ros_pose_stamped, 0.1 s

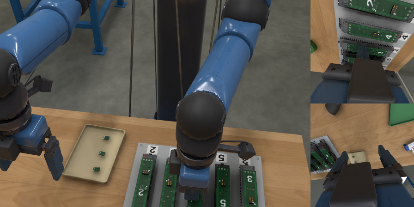R 610 -177 993, 0 0 -100, 0 -100 0, 94. L 558 122 912, 1 1 -100, -100 -6 -1, 0. Camera 931 128 1519, -70 -15 -70, -20 98 -1
right_pose: {position: {x: 0.6095, y: -0.1773, z: 0.9930}, orientation: {x: -1.000, y: 0.000, z: -0.002, w: 0.000}}
right_gripper: {position: 0.0940}
left_pose: {position: {x: 0.5576, y: 0.1221, z: 0.9119}, orientation: {x: -0.727, y: 0.687, z: -0.001, w: 0.005}}
left_gripper: {position: 0.0000}

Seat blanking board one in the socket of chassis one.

right_pose: {position: {x: 0.6129, y: -0.1773, z: 0.9910}, orientation: {x: -1.000, y: 0.001, z: 0.000, w: 0.000}}
left_pose: {position: {x: 0.5567, y: 0.1227, z: 0.9026}, orientation: {x: -0.726, y: 0.687, z: 0.002, w: 0.000}}
left_gripper: {position: 0.0005}
